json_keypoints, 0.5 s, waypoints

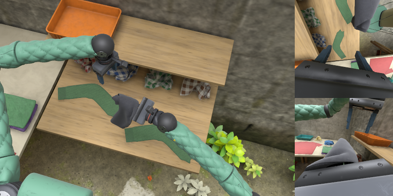R 600 -39 395, 22 97 3, 89 -21 41, 5. L 671 53 458, 0 0 -100, -93 36 0, 75. Base. Camera -19 -317 1705, 45 12 -89, 28 -96 1
{"right": {"points": [572.9, -156.2, 390.8, 588.5, -36.6, 389.5, 610.6, -42.0, 399.6]}, "left": {"points": [671.1, 52.7, 577.5, 626.8, 69.8, 457.6, 715.5, 36.1, 457.5]}, "base": [0.0, 0.0, 0.000]}

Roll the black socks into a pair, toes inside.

{"right": {"points": [559.3, -141.6, 385.3, 558.6, -21.3, 391.3, 577.9, -23.1, 396.4]}, "left": {"points": [671.4, 52.6, 577.7, 627.0, 69.7, 457.7, 715.7, 36.1, 457.6]}}
